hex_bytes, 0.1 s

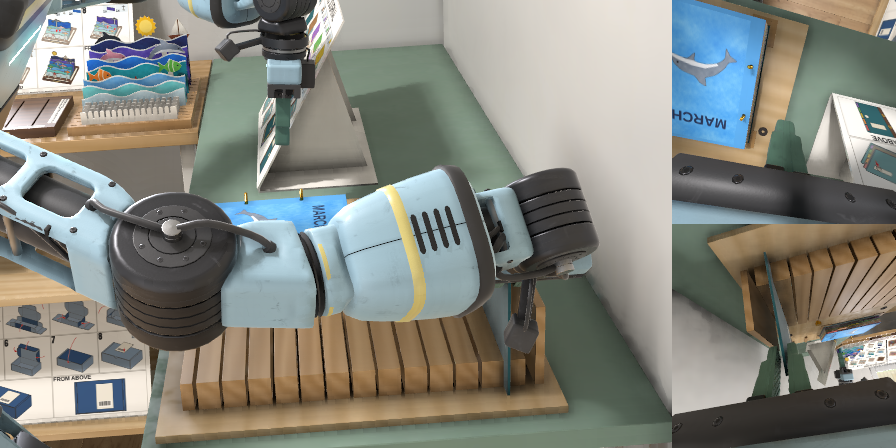R 147 490 1023, -4 61 79, -100 0 -5, 10. L -106 510 1574, -9 100 -1, -6 0 100, 0. Base. Camera 628, -2 38 92, 100 5 0

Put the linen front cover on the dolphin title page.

807801804800800800FF8800800800800800800FF5800800800
